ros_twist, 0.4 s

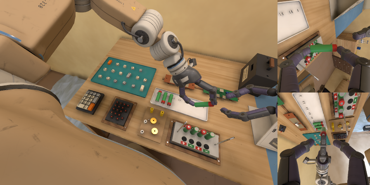R 382 -82 210, 1 64 -77, -100 1 0, 43, tips 0 -30 146, 0 30 147. L 383 -24 156, 0 -77 -64, 0 -64 77, 59, tips 0 38 146, 0 -37 146. Base. Head 35 56. Camera 83 40 523, 46 32 -83, 57 -82 0

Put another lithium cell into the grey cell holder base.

right_twist: {linear: {x: 0.003, y: 0.039, z: -0.058}, angular: {x: 0.00, y: 0.00, z: 0.00}}
right_gripper: {position: 0.024}
right_thumb: {thumb_x: 0.000, thumb_y: 0.017, thumb_z: 0.000}
right_index: {index_x: 0.000, index_y: -0.019, index_z: 0.000}
left_twist: {linear: {x: 0.000, y: 0.000, z: 0.000}, angular: {x: 0.00, y: 0.00, z: 0.00}}
left_gripper: {position: 0.044}
left_thumb: {thumb_x: 0.000, thumb_y: 0.000, thumb_z: 0.000}
left_index: {index_x: 0.000, index_y: 0.000, index_z: 0.000}
cmd_vel: {linear: {x: 0.000, y: 0.000}, angular: {z: 0.000}}
head: {pan: 0.00, tilt: 0.00}
